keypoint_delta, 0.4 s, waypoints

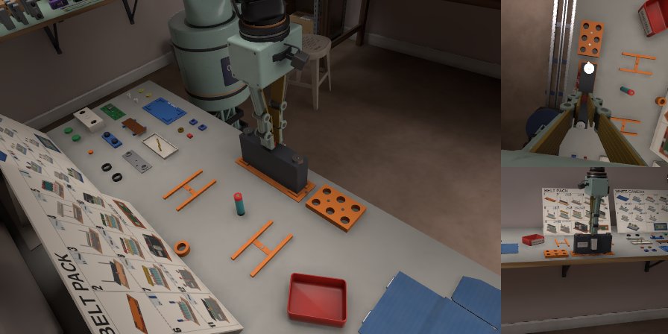R 3 479 575, 0 100 0, -70 0 -72, 15. Base. Camera 606, -7 71 70, 100 9 0

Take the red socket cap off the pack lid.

R499482501495500494505500506 B500500500
